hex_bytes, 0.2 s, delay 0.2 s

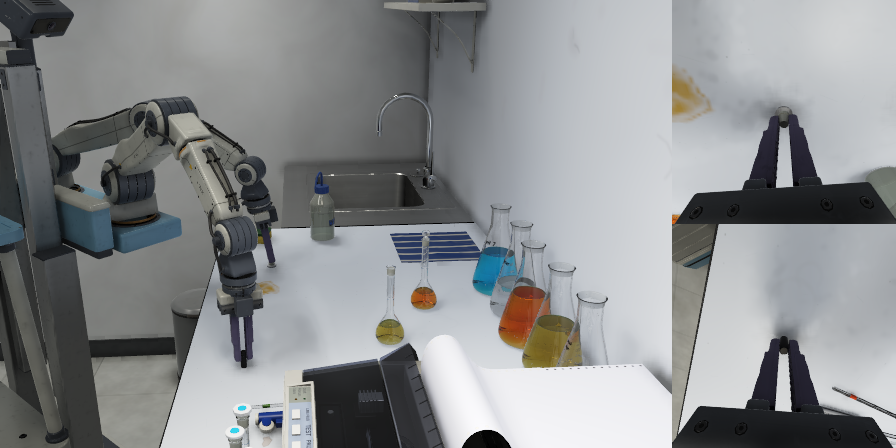R -188 654 1150, 0 100 0, 93 0 37, 11. L -182 655 1668, 17 98 4, -21 0 98, 12. Camera 684, 0 32 95, 100 1 0

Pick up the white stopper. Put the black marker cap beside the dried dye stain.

86A82371A8017FF7E3FFF7DD80E74384183E79DFFE
